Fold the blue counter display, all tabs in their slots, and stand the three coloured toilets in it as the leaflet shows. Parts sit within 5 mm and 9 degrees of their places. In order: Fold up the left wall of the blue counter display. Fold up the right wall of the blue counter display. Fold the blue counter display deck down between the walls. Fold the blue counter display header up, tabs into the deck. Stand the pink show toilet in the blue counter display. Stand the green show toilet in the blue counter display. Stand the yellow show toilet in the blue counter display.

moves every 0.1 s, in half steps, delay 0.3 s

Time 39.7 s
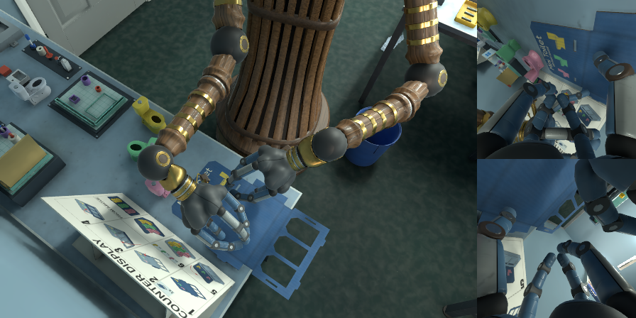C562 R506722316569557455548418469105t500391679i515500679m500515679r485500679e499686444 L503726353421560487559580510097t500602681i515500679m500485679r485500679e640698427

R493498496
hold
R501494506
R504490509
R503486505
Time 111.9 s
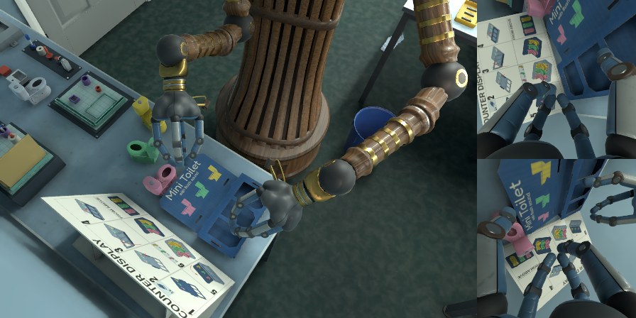C562 R467717368508557418506418443105t500390679i515500679m500515679r485500679e505724507 L506726326421557479515551585102t500607680i515500679m500485679r486500679e640681410

R513514493
R515490492
R513470493
R515458492
R516454490
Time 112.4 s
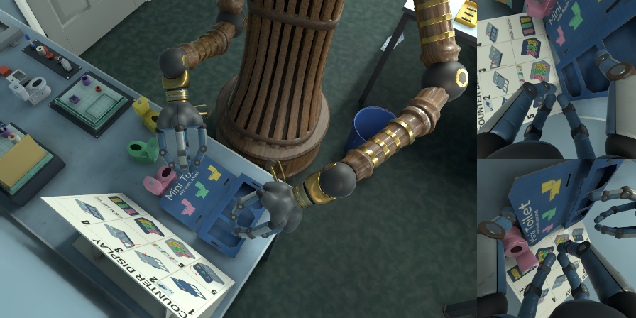C562 R470722366510557418506418444105t500390679i515500679m500515679r485500679e502725511 L506727326421558481515549586101t500606680i515500679m500485679r486500679e639680409

R523448486
R529442483e556474443
R537440476
R542442471
R548450468
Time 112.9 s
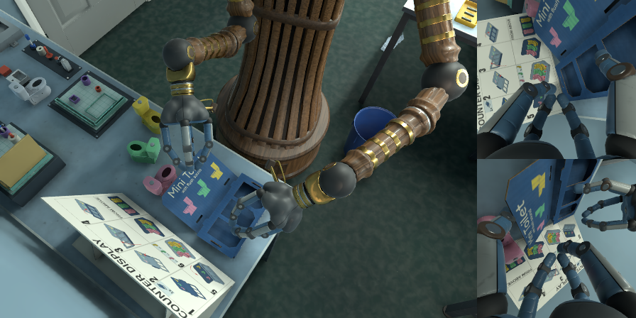C562 R476709362510557418507418443105t500390679i515500679m500515679r485500679e514720499 L506727326421558481515549586101t500606680i515500679m500485679r486500679e639680409

R548458470
R543468473e539474468
R537478476
R534484479
R525488484
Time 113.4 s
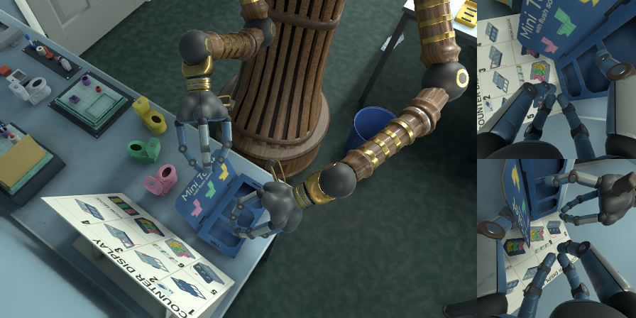C562 R489696353510557418506418443106t500390679i515500679m500515679r485500679e526713487 L506727326421558481515549586101t500606680i515500679m500485679r486500679e639680409

R513492493
hold
hold
hold
hold
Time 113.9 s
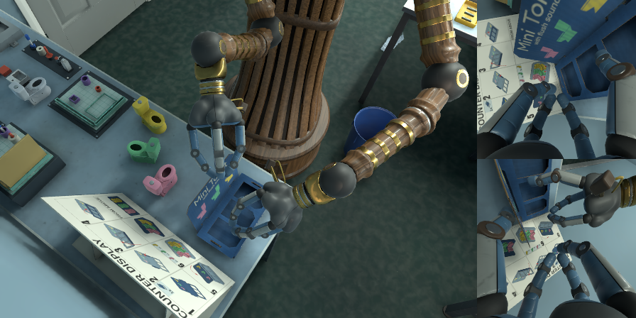C562 R494694350509557418507418443106t500390679i515500679m500515679r485500679e529710485 L506727326421558481515549586101t500606680i515500679m500485679r486500679e639680409

R500498500
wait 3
R506496499
R513494493
R516496490
R515496492
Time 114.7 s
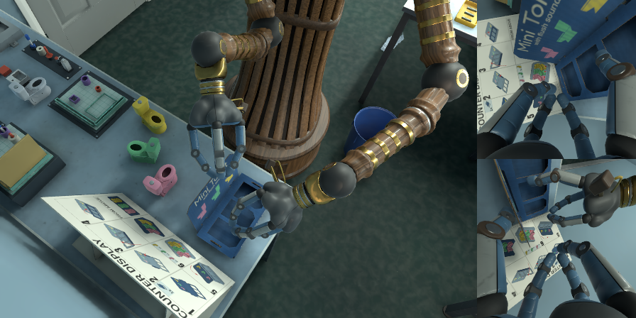C562 R494694350509557418506418443106t500390679i515500679m500515679r485500679e530710484 L506727326421558481515549586101t500606680i515500679m500485679r486500679e639680409

R511496495
R511498495
R511498495
R511498495
R507498496
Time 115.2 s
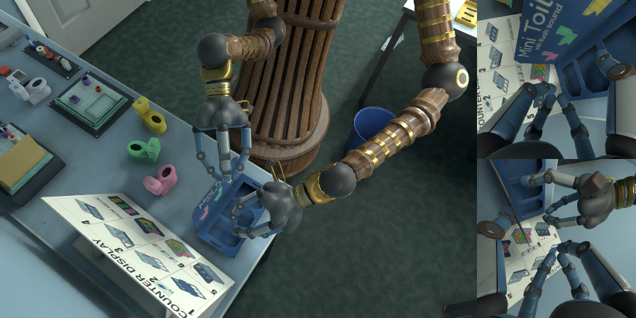C562 R498693347509557419507418443107t500389678i515500679m500515679r485500679e531709483 L506727326421558481515549586101t500606680i515500679m500485679r486500679e639680409

R500496502
R488492509
R477486516e502494493
R474468519
R479454515
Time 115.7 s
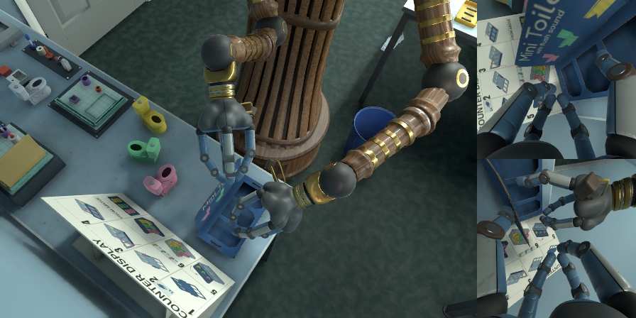C562 R499692346509557418507418443106t500389678i515500679m500515679r485500679e532708483 L506727326421558481515549586101t500606680i515500679m500485679r486500679e639680409

R486468510
R495488503
hold
hold
R480488509506504499500t500508501i517500502m500517502r483500502 L498484500t500496500i518500502m500482502r482500502
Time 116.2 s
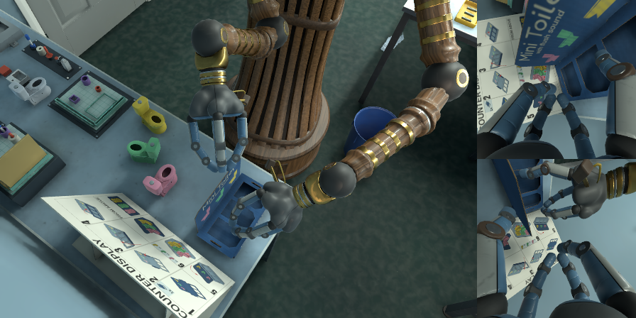C562 R495685350510557418506418443105t500390679i515500679m500515679r485500679e533706479 L506727326421558481515549586101t500606680i515500679m500485679r486500679e639680409

R458480514514510497500t500521500i538500500m500538500r462500500 L502456500t500482499i538500500m500462500r462500500
R444498516521514495500t500524500e508464449 L513426495t500477499
R440524515527518493500t500522499e502464450 L526416496t500479499
R437536511529520491500t500518499e494466450 L546434509t500483499
R436538509531522492500t500516500 L562460528t500485500
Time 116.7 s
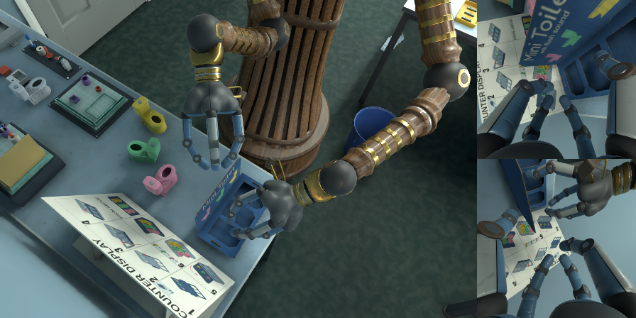C562 R487684352506564424500423436114t500409680i542500679m500542679r458500679e534701472 L507718325421557478515552584113t500590680i542500679m500458680r458500680e642678408

R437540511532522494500t500513500 L575480546t500488500e568508541
R437538511530522495500t500512500 L584494558t500488500e573514554
R435538512530524495500t500512500 L587500563t500488500e571518565
R436538509528524497500t500512500 L579500561t500488500e561516563
R434540510529526499500t500502499i497500499m500497499r503500499 L546500538t500499499i499500499m500501499r501500499
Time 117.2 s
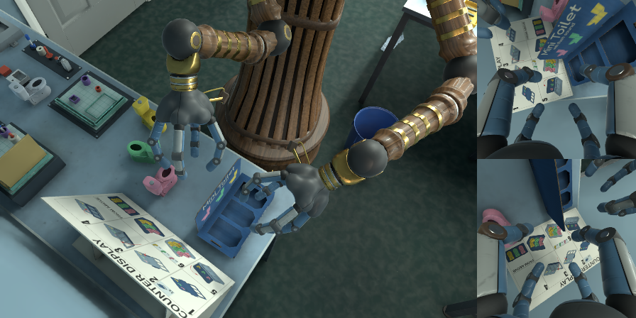C562 R471695354499581442483443420102t500431679i553500679m500553679r447500679e530693459 L522708331421557477514553583102t500569679i552500679m500448679r448500679e659677417

R434542510529526499500t500508498i485500496m500485496r515500496 L514502515t500495498i491500497m500509497r509500497
R438542507527524500500t500504500i501500500m500501500r499500500 Lt500497500i501500500m500499500r499500500
R444546507525522500500t500506499i495500499m500495499r505500499 L498500500
R463552507516514500500t500501501i508500502m500508502r492500502 Lt500497501
R483554506506508501500e490508502 Lt500498499i497500499m500503499r503500499
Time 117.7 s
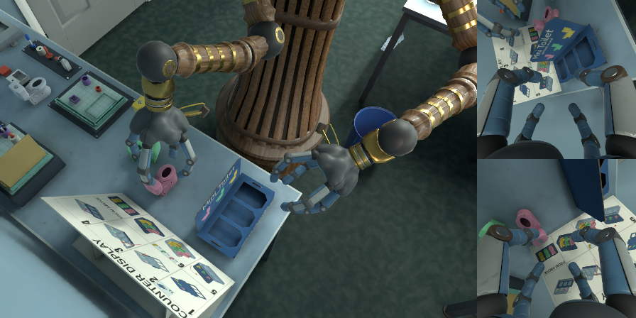C562 R453706358491594468462467414082t500444678i546500677m500546677r454500677e521686449 L536708341421557477514553583086t500558678i548500677m500452678r452500678e668679427

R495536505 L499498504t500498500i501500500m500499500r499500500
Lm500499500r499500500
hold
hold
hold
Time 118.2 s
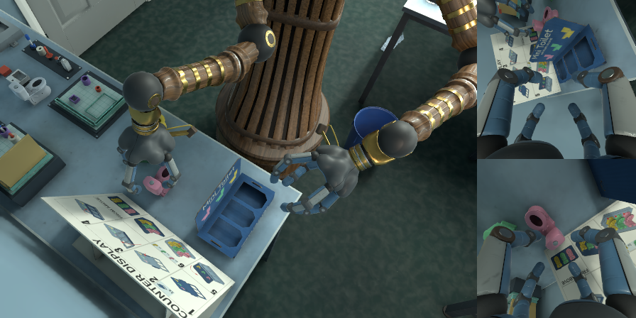C562 R447719359488597479453476415085t500447679i552500679m500552679r448500679e518686448 L536708341421557478515553584084t500553678i551500678m500449678r449500678e669679427

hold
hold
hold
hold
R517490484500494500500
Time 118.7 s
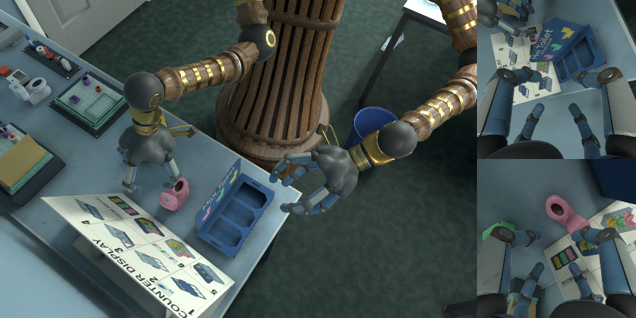C562 R447718359488597478453475415086t500447679i552500679m500552679r448500679e519686448 L536708341421557478515553584086t500553679i553500679m500447679r447500679e669679427

R535484465500490500500
R543484459500488500500
R540490461500488498500
R537498464500488498500
R533506467498488500500
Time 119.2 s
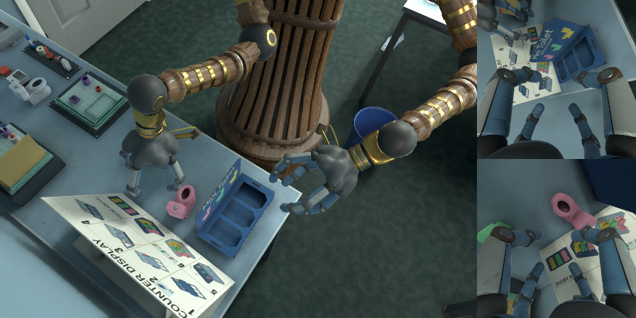C562 R452716353489597478458476413086t500447679i552500679m500552679r448500679e519683446 L536708341421557478515553584086t500553679i553500679m500447679r447500679e669679427

R532512470498490500500
R530512472500490500500e503484489
R519506483
R505500497498498499500
R499498502 L499496504
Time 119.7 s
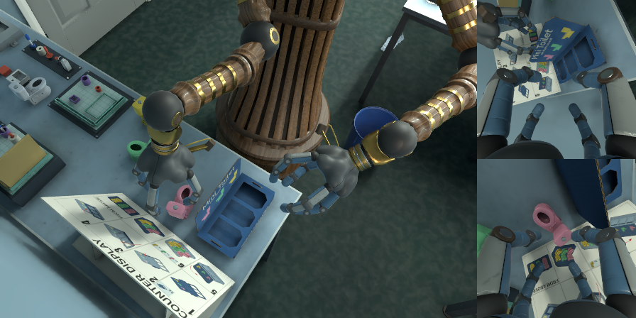C562 R462718343492597478467476409086t500447679i552500679m500552679r448500679e520680444 L536708341421557478515553584086t500553679i553500679m500447679r447500679e669679427

hold
R499500502t500502500i498500500m500498500r502500500 L499498502
R500514498t500508500i492500500m500492500r508500500
R501530496t500512500i489500500m500489500r511500500
R501536498t500512500i489500500m500489500r511500500
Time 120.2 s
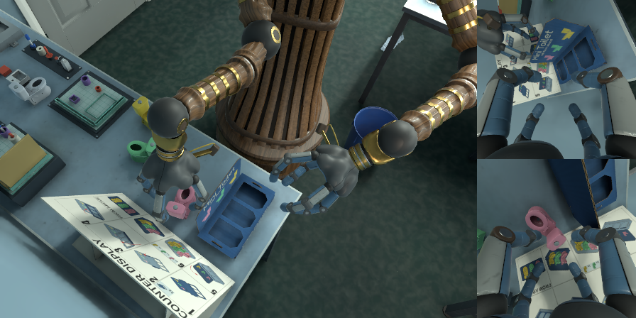C562 R463719341492597477469476408086t500447679i552500679m500552679r448500679e521680444 L536708341421557478515553584086t500553679i553500679m500447679r447500679e669679427

R500532500t500512500i488500500m500488500r512500500
R499528502t500512500i488500500m500488500r512500500
R499526502t500511500i488500500m500488500r512500500
R499516502t500503499i496500499m500496499r504500499
Rt500508495i486500493m500487493r514500493
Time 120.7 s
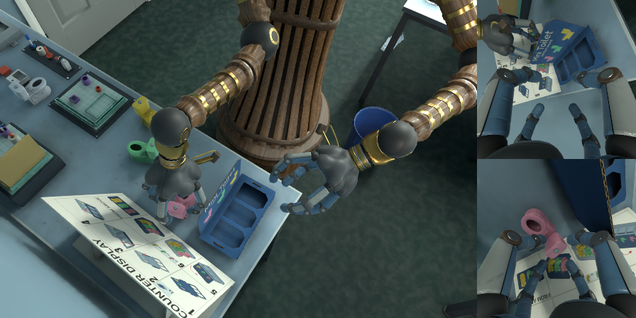C562 R464728340493597477469476408052t500465679i536500679m500536679r464500679e519682445 L536708341421557478515553584086t500553679i553500679m500447679r447500679e669679427

Rt500514491i475500486m500478487r525500486
Rt500519490i469500482m500472484r531500482
Ri468501482m500476486r532501482
Ri468502481r532502481
hold
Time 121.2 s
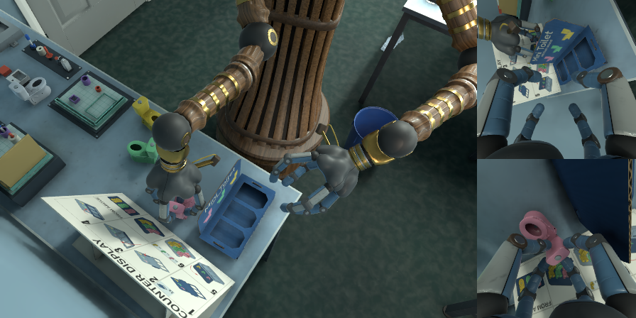C562 R464730340493597477469476408024t500479673i531498677m500523674r469498677e519683446 L536708341421557478515553584086t500553679i553500679m500447679r447500679e669679427

R499496502
R499478502
R499460502
R500454502
R499456504e504476485
R499472502
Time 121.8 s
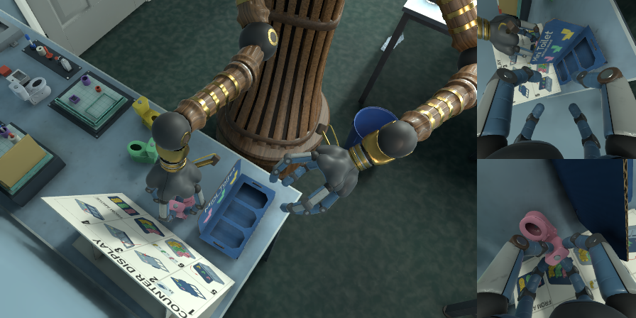C562 R464727340493597477469476408024t500479673i531498677m500522674r469498677e520682445 L536708341421557478515553584086t500553679i553500679m500447679r447500679e669679427

hold
Rt500511493
R499498502
hold
hold
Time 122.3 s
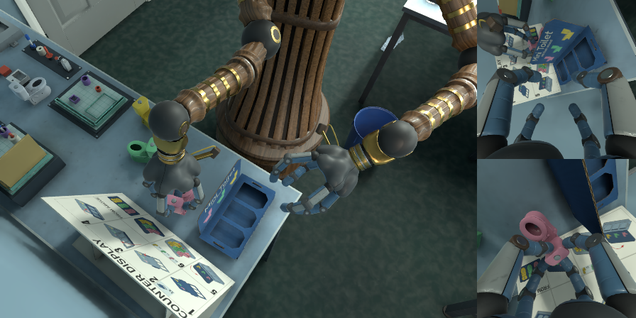C562 R464720340492597477469476408024t500479673i531498677m500522674r469498677e521679443 L536708341421557478515553584086t500553679i553500679m500447679r447500679e669679427

R499496504
hold
hold
hold
Rt500491498m500506500
Rt500492498
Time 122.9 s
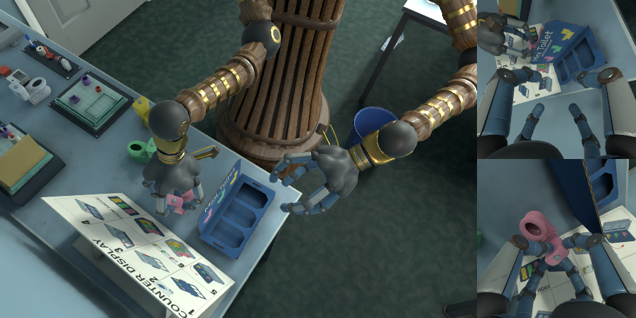C562 R464719340492597477469475408024t500479673i531498677m500522674r469499677e521679443 L536708341421557478515553584086t500553679i553500679m500447679r447500679e669679427

Rt500491498m500514506
Rt500488500m500514505
Rt500484503m500514505
Rt500486504m500514504
Rm500515503
Rm500515503
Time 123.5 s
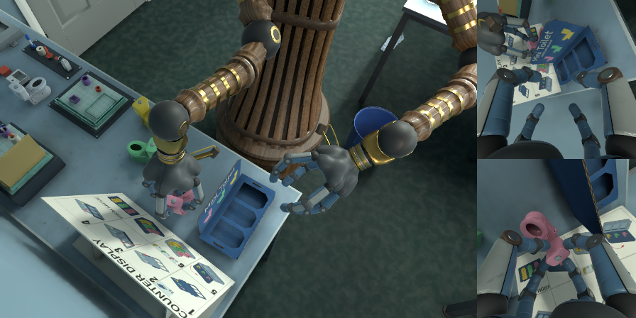C562 R464720340492597477469476408051t500466671i531500677m500536678r469500677e521679443 L536708341421557478515553584086t500553679i553500679m500447679r447500679e669679427

Rm500515502
Rm500515502
hold
hold
R508464500500516500500
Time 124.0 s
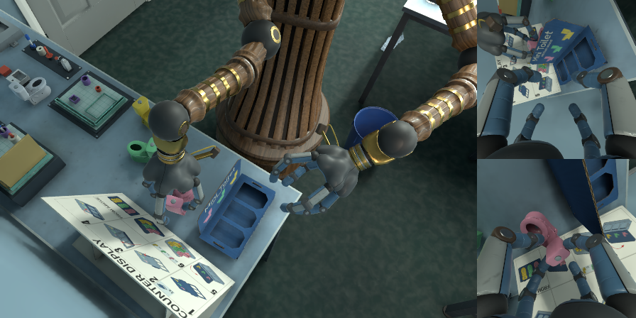C562 R464720340492597477469476408083t500455675i531500677m500558683r469500677e521679443 L536708341421557478515553584086t500553679i553500679m500447679r447500679e669679427

R517430496500532500500
R523416494500536500500
R521418495502536500500
R519420493502536500500
R517422494502536500500e516440471
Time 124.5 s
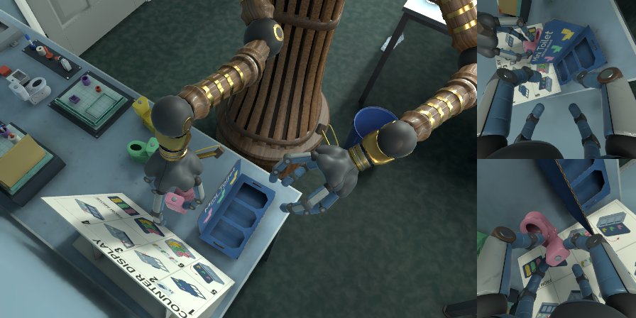C562 R467708339488597478452476416091t500455675i531501677m500566684r469500677e524673440 L536708341421557478515553584086t500553679i553500679m500447679r447500679e669679427

R517430496500536500500e517442475
R521440495500536500500
R521462495502536501500
R519480493502536500500
R517490494500536500500
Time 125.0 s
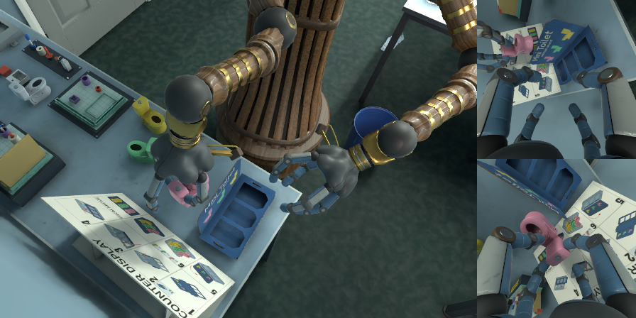C562 R472690337483597484428476435091t500455675i531501677m500566684r469501677e529659434 L536708341421557478515553584086t500553679i553500679m500447679r447500679e668679427

R517494496500534500500
R519496495500534500500
R519498495500536498500
R519498495500536498500
R519498495500534500500
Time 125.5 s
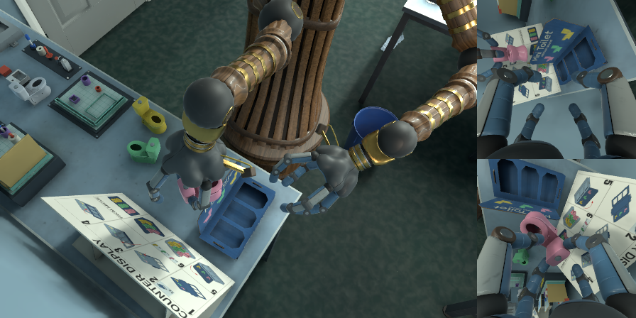C562 R477686335478597492410477463091t500455675i531501677m500566684r469500677e530652432 L536708341421557478515553584086t500553679i553500679m500447679r447500679e668679427

R519500495500534500500
R517500496500536498500
R517502496498536499500
R517506496498536499500
R517512496500534498500
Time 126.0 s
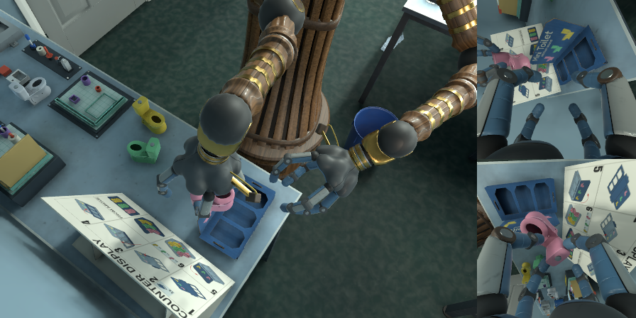C562 R484686333477597501403477500091t500455675i531501677m500566684r469500677e529645429 L536708341421557478515553584086t500553679i553500679m500447679r447500679e669679427

R517522496500534498500
R519544493500536498500
R517562494500536498500
R516574498500532498500
R512580499498528499500
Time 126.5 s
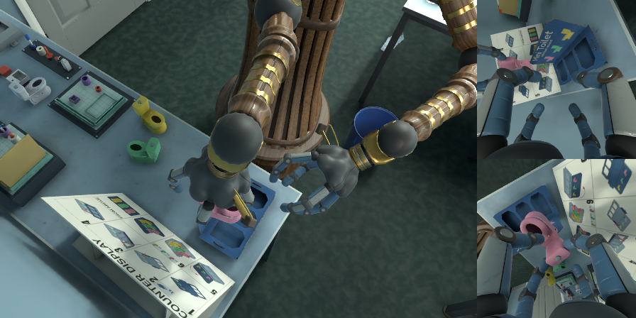C562 R489691331479598507407478530091t500455675i531501677m500566684r469501677e525641426 L536708341421557478515553584086t500553679i553500679m500447679r447500679e669679427

R505578503498518499500
R498572507
R492562508e481516498
R492552510
R496526507
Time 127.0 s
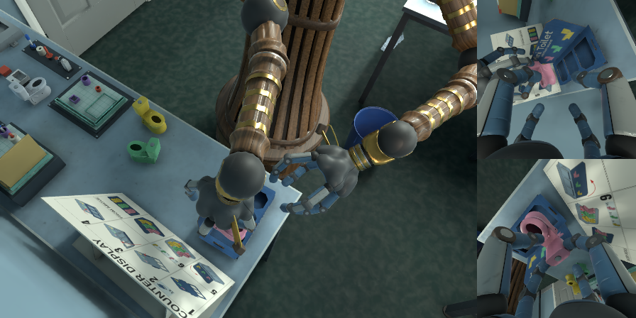C562 R492714330482598513417478552091t500455675i531501677m500566684r469500677e518645425 L536708341421557478515553584086t500553679i553500679m500447679r447500679e669679427

R497506505498500500500
hold
hold
hold
hold
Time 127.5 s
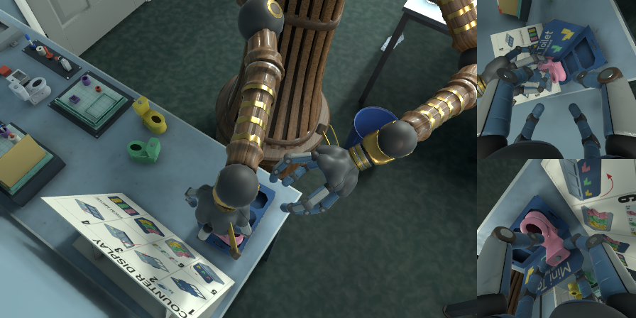C562 R491722330482598512417479552091t500455675i531501677m500566684r469501677e517648426 L536708341421557478515553584086t500553679i553500679m500447679r447500679e669679427

R498496507
hold
R499498506
hold
hold
hold
